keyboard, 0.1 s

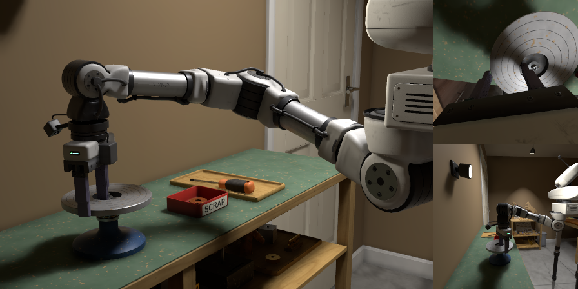R -225 299 913, 0 100 2, 23 -2 97, 64. Base. Camera 405, 0 21 98, 100 1 0

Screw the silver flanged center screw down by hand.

> d1 r7
